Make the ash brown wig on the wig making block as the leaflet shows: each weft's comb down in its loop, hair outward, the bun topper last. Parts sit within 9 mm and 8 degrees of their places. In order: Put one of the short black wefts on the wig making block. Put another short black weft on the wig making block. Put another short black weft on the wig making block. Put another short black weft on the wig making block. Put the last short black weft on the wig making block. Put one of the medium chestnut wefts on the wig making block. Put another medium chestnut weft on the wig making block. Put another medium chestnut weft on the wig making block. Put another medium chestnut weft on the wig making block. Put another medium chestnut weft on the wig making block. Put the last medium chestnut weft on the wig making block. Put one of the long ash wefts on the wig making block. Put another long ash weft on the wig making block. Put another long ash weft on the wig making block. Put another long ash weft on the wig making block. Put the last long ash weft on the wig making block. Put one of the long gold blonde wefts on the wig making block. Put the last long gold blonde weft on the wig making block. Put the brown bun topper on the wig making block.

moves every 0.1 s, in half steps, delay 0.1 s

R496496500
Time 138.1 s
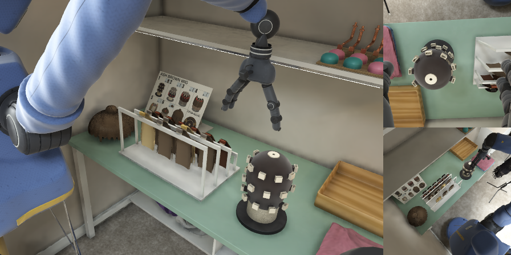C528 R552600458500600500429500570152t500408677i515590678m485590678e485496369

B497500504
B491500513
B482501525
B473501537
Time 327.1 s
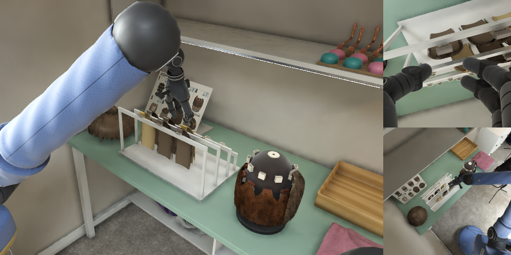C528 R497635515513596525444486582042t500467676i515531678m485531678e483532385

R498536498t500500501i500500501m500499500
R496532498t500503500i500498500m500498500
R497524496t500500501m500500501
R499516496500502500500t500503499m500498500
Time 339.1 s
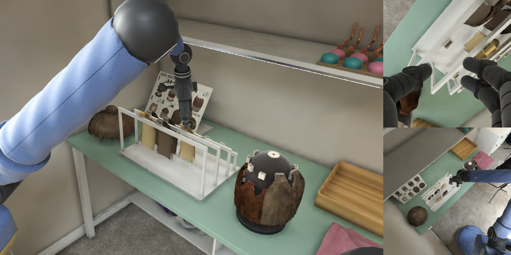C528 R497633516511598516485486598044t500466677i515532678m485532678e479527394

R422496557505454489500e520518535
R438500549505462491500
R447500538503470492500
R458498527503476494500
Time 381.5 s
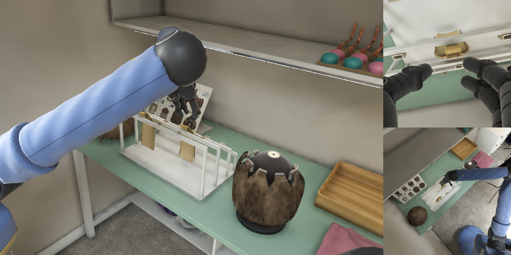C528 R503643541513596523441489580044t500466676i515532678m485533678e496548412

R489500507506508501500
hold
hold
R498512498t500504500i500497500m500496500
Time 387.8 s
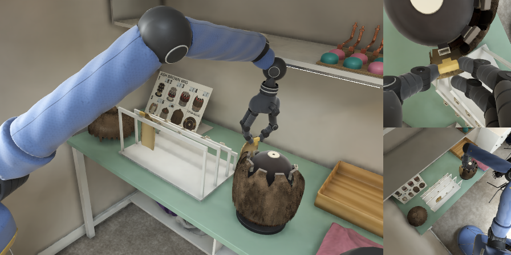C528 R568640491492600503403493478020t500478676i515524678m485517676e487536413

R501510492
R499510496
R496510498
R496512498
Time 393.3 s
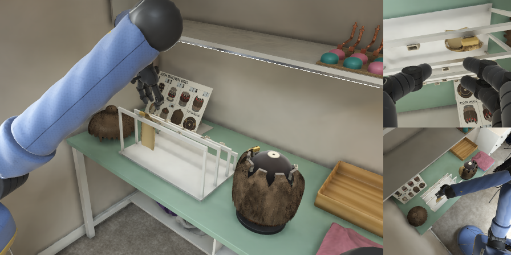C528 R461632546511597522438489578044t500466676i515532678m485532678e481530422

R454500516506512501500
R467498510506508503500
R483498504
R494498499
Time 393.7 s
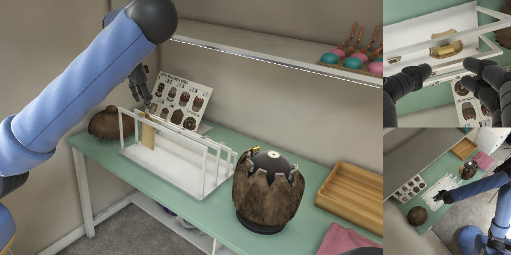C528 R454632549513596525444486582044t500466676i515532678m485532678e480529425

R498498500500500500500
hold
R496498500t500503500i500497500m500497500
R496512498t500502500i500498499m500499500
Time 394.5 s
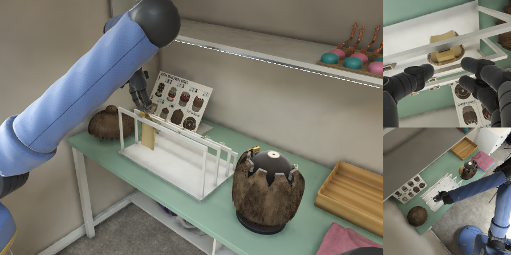C528 R455640550513596525444487582038t500469677i515529678m485530678e481532429

R496526498500500500500t500503500i500498500m500498500
R496520498t500499500i500501500m500499500
R498514498t500499500
Rt500499500
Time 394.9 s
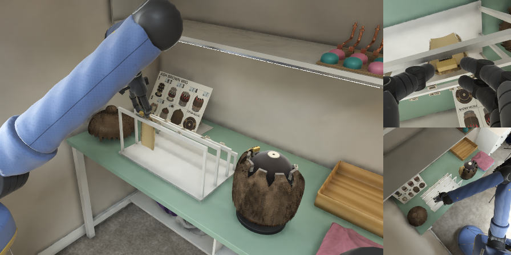C528 R455646550513596524444487582036t500470677i515529678m485529678e482533430

hold
Rt500504500i500496500m500496500
Rt500505500i500495500m500495500
hold
Rt500505500i500495500m500495500
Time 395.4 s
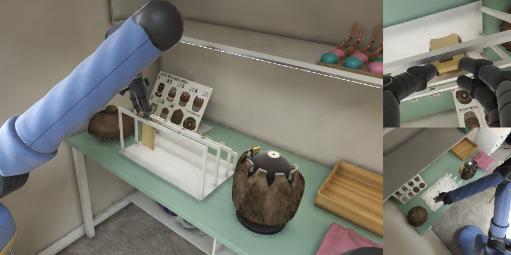C528 R455646550513596525444487582028t500474676i515525678m485525678e482534430

Rt500505500i500495500m500495500
Ri500499500
Rt500502499i500498499m500500499
Rt500504498i500496498m500499499
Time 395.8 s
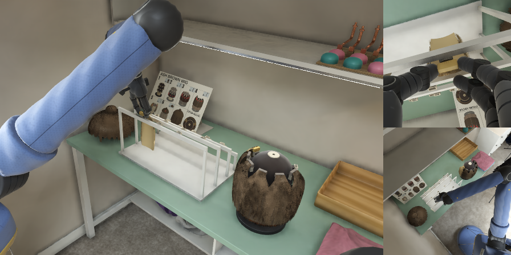C528 R455646550513596525444487582023t500477677i515524678m485520678e482534430

Rt500506497i500493497m500497498
Ri500494498m500497499
Rt500506498i500493498m500497499
hold
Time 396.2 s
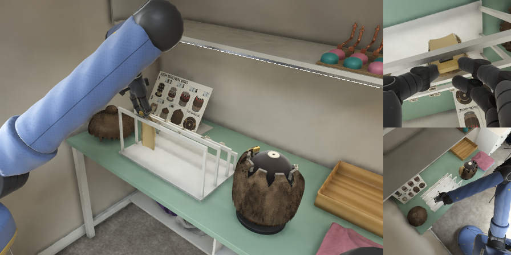C528 R455646550513596525444487582020t500478676i515524678m485518676e482534430

hold
R496486498
R498474498
R498458498
R500446496
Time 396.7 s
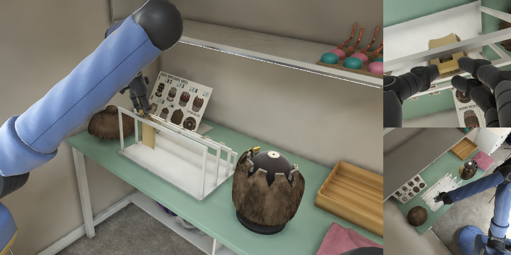C528 R455642550513596525444487582020t500478676i515524678m485517676e481532429

R520438486500502500500
R542434471498506502500
R564432455498510504500
R577428447498512504500
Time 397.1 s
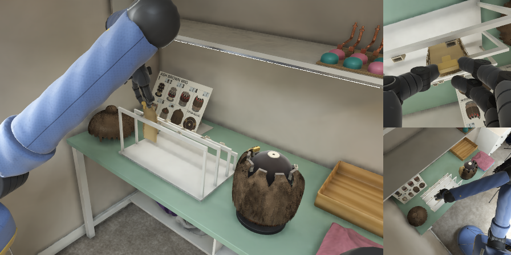C528 R461629545513596524447486584020t500478676i515524678m485517676e482530418

R588428440498512502500
R594430439498514502500
R600432438500514502500e493488429
R607438437502516502500e483482429
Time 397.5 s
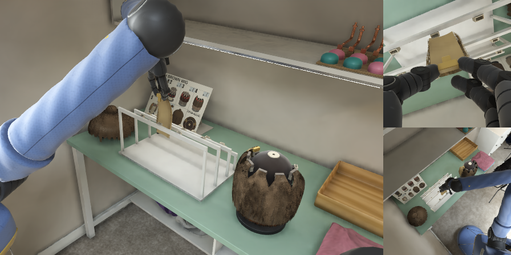C528 R481615533512597523455485588020t500478676i515524678m485517676e483530402

R611444437502516500500e482484437
R614452442502516498500e474478448
R617458446502518496500e481484461
R619464448503520494500e495500473
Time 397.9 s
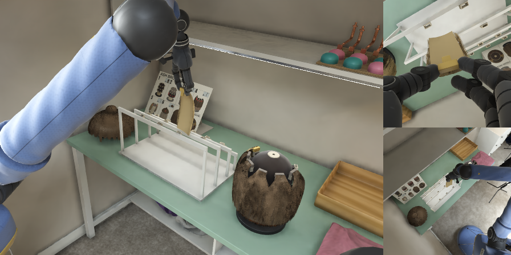C528 R506604520512596524466482592020t500478676i515524678m485517676e479527389

R623468451503520492500e502506482
R625470451503520492500e503504490
R621472448501520494500
R621472446501520494500
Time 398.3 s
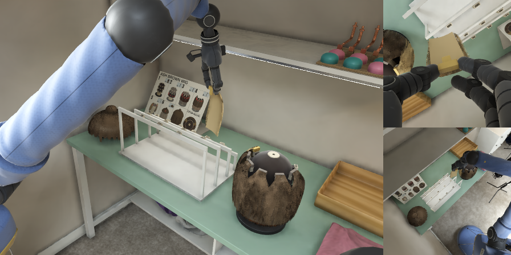C528 R533598509518595524479480596020t500478676i515524678m485517676e479528385

R621472446501520492500
R622474442501520492500
R618478442499520492500
R618482440499522494500e498492534
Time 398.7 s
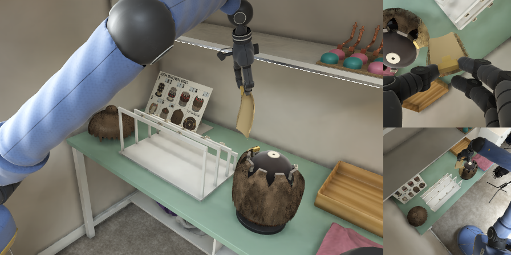C528 R560593497524595522492479598020t500478676i515524678m485517676e480529387

R621488436497522494500e492486545
R619494434497522494500e506500549
R617508434497524494500
R619522434497524496500
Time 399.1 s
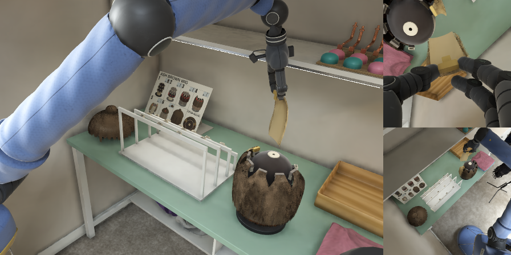C528 R586591484528594516507481598020t500478676i515524678m485517676e480528396

R613542435496524500500
R602558440496526501500
R585574444495526505500e547562574
R567586450497526512500e545564580
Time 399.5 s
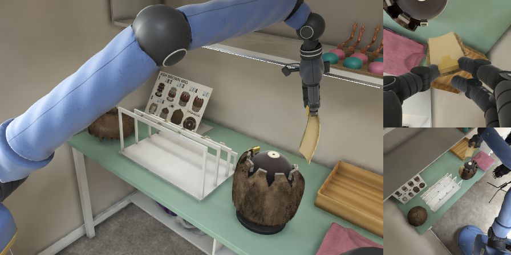C528 R610603471528596509526483595020t500478676i515524678m485517676e489538409

R545596461498524516500e545574574
R526602469500520518500e548584564
R511594475500516518500
R500578482500514516500
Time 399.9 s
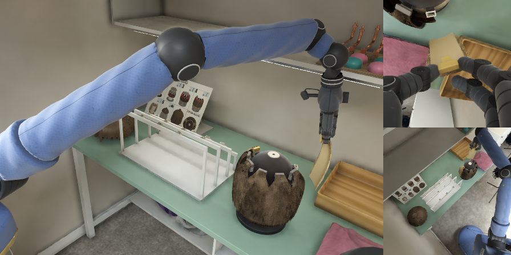C528 R619625463516599505543489590020t500478676i515524678m485517676e498552421

R481554492499510510500
R462534499499506506500e506504487
R445516503e498482464
R441508507e497484455
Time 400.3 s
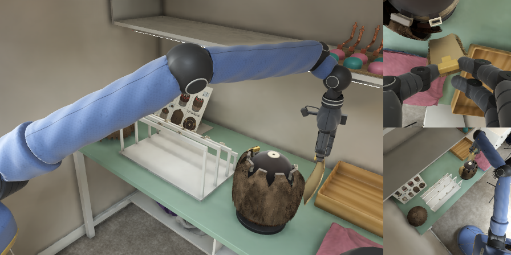C528 R615636462508600503549493587020t500478676i515524678m485517676e498551415

R449508508
R463506506
R479502504t500505499i500492498
hold
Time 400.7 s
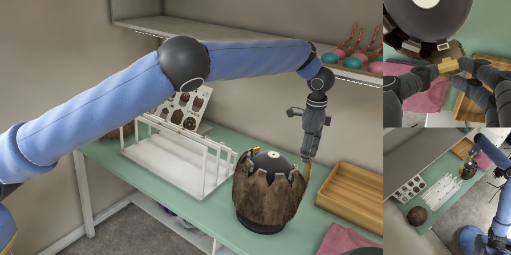C528 R605638464509600503549493587020t500478676i515524678m485517676e497548407

hold
hold
R496496498502500502500
hold
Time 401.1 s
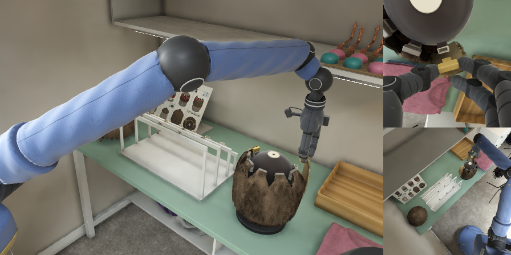C528 R605638464508600503549493587020t500478676i515524678m485517676e497549407

R494502497
R488512497i500491497m500499500
R486518496
R486516498
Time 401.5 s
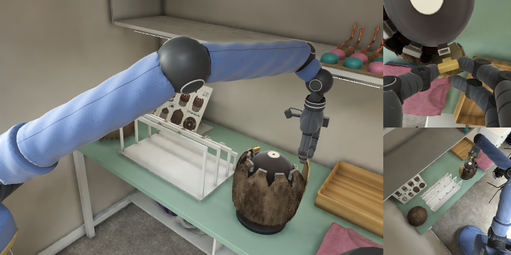C528 R604640464508600504549493587020t500478676i515524678m485517676e498550404

R488512499
R492512499500500502500
R496512498
R496512498
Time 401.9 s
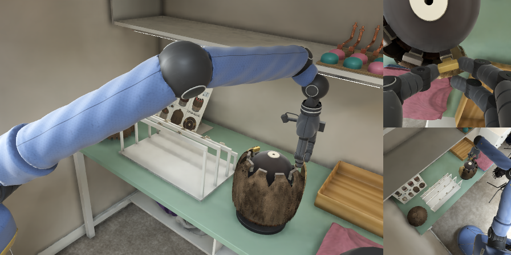C528 R603644464507600504549493587019t500478676i515524678m485516676e499551403

R496510498
R496510498
R496510500
R494510499
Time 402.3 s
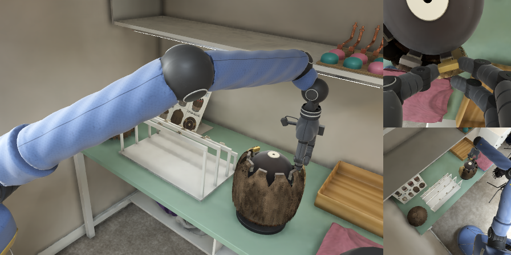C528 R603647464507600504549494587019t500478676i515524678m485516676e499552402

R494506497
R496500498
hold
hold
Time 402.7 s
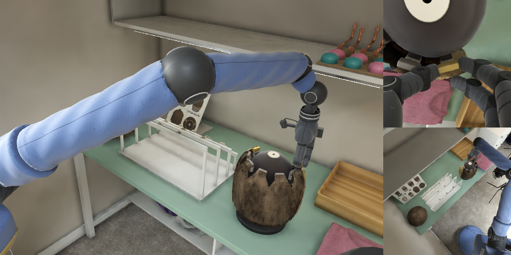C528 R602648464507600504549493587019t500478676i515524678m485516676e500553401

hold
Rt500504499i500494499
Rt500501500i500498500
Rt500499500i500501500m500501500
R498500500t500497500i500502500m500503500
R500498500i500502500
R500488500
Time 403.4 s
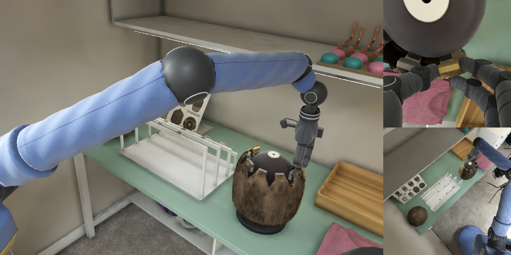C528 R603648464507600504549494587022t500477676i515526678m485518676e500553402

R500476498t500498500
R502464496i500498500m500501500
R505460495t500499500m500502500
R509462495t500499500i500499500m500504501
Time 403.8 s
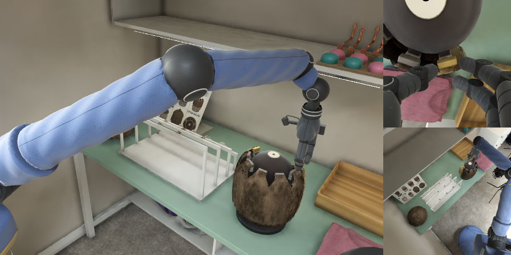C528 R604643464507600504549493587025t500475676i515526678m485519676e498551405

R509468495t500498500m500505501
R504480497m500504501
Rm500503501
Rm500502501
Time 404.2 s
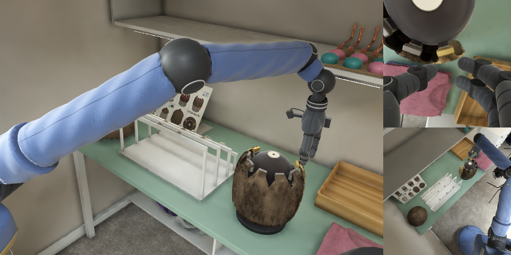C528 R606639463507600504549494587029t500473676i515525678m485524677e498550408

R496496498
R493494495500498498500t500494500i500506500m500507500
R481490490500496500500t500486500i500515500m500515500e495492495
R468486480502492500500t500480500i500521500m500520500e491482477
R453484474502490502500
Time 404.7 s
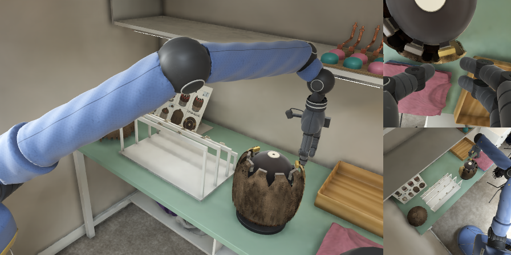C528 R604638462507600504547494588047t500464676i515533678m485534678e495546403

R443484469504488502500t500491500
R437484468504486502500m500504500
R433486468504486502500i500501500
R433488468504486500500
